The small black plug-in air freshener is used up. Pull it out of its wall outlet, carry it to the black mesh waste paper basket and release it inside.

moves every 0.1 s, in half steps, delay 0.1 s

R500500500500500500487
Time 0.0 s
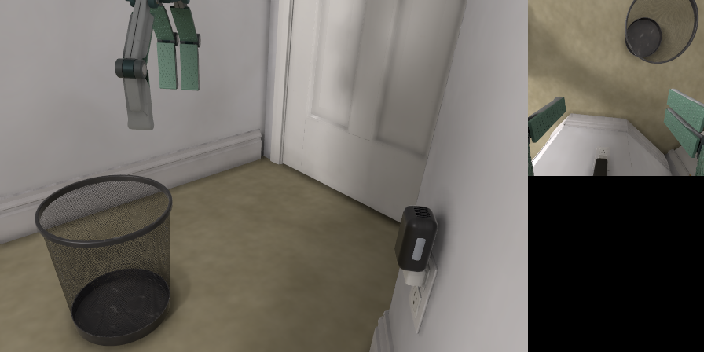C528 R473548382500600500506500600164e441354293

R511504497499500496500
R530508492499500489465
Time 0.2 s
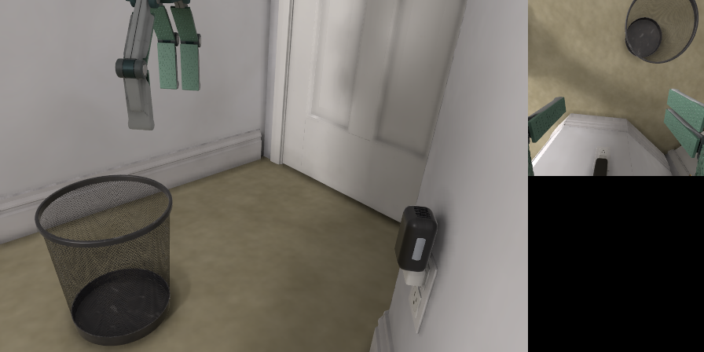C528 R474548381501600500506500600164e442354293

R554514487498502479500
R576520483497504470460
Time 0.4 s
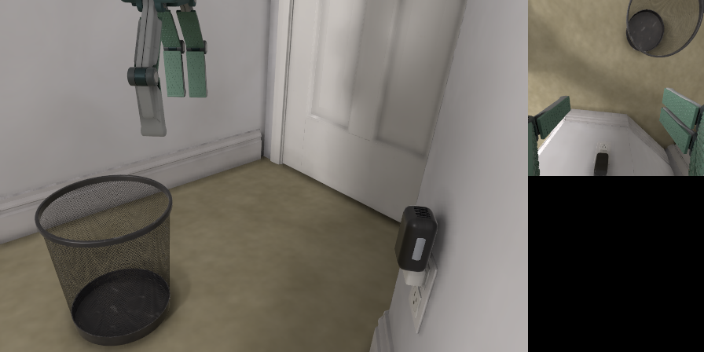C528 R480549380508600499507500600132e442355294

R587524482496504465476
R591524482494502463476
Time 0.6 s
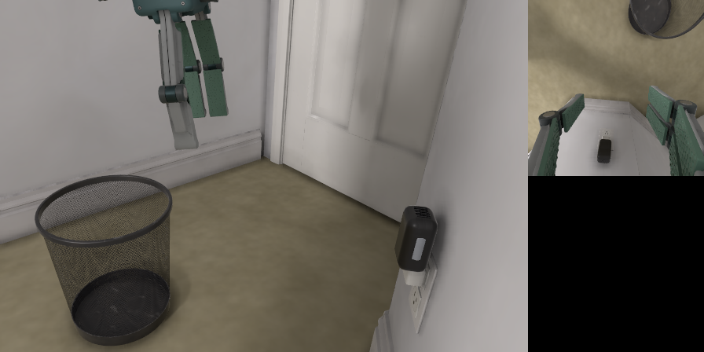C528 R489552378520598498509501600108e443358295

R592524480495502461500
R591524482496504459489
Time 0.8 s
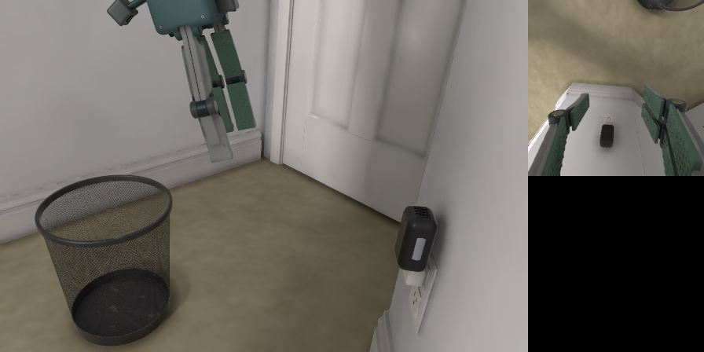C528 R502556375536593495510501599085e445361297

R589526481496504459500
R591528482495502461500
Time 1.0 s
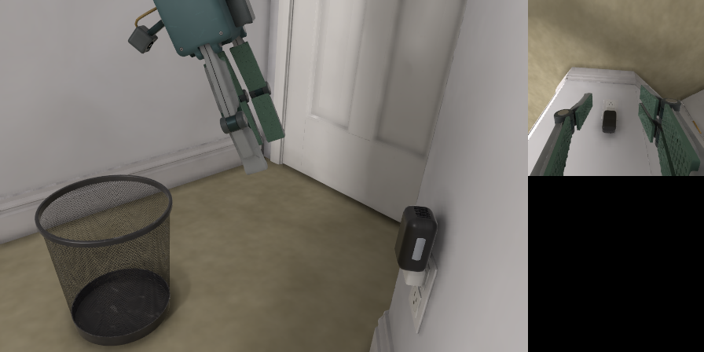C528 R510558373546589494511501599085e446367300

R591530482495502461500
R589530483496504459500
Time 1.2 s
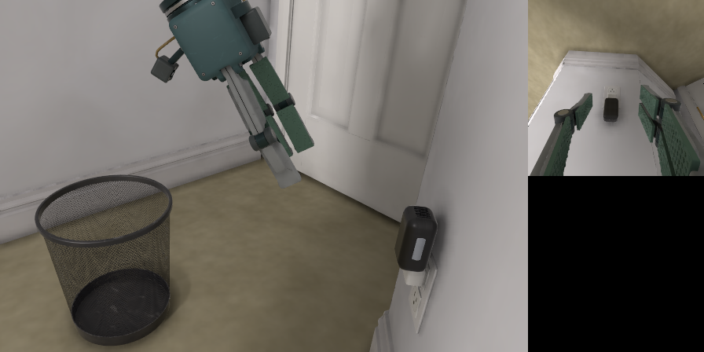C528 R520561371557582493512501599085e448374303

R587532482496504459500
R584534484495504461500
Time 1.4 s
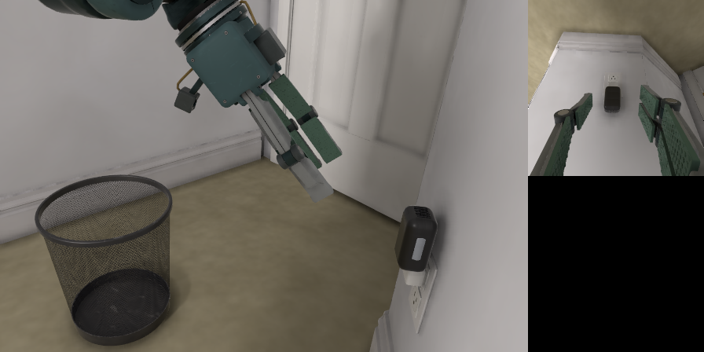C528 R530565369568572491514500599085e451383306

R571532486495504467500
R551526490495502474500
